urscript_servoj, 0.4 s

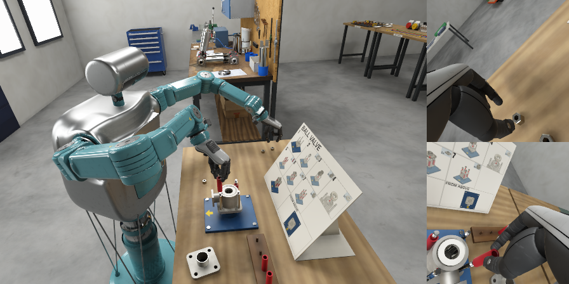R joints 118 20 -96 115 74 -100 117, 459 -65 204, 0 0 -100, 91 -41 0, 4, tips 16 33 124, 16 59 125, 7 45 62. L joints 107 66 -116 86 65 -45 52, 581 468 61, 0 0 -100, -95 -30 0, 16, tips 15 -25 124, 15 -69 125, 6 -43 74. Torso joints 290. Base. Camera 675 -712 740, -29 81 -51, 95 31 -5
servoj([2.0613, 0.3437, -1.6817, 2.0147, 1.2995, -1.7433, 2.0377]) # right
rq_move(244) # right
set_thumb([0.016, 0.033, 0.124]) # right
set_index([0.016, 0.059, 0.125]) # right
set_middle([0.007, 0.045, 0.062]) # right
servoj([1.8609, 1.1598, -2.0215, 1.5040, 1.1317, -0.7842, 0.9128]) # left
rq_move(211) # left
set_thumb([0.015, -0.025, 0.124]) # left
set_index([0.015, -0.069, 0.125]) # left
set_middle([0.006, -0.043, 0.074]) # left
set_torso([0.290])
set_base([0.000, 0.000, 0.0000])

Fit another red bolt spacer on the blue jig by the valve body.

servoj([2.0439, 0.3430, -1.6934, 2.0169, 1.2796, -1.7349, 2.0446]) # right
rq_move(255) # right
set_thumb([0.017, 0.042, 0.122]) # right
set_index([0.017, 0.050, 0.123]) # right
set_middle([0.006, -0.043, 0.075]) # left
set_base([0.000, 0.000, 0.0001])
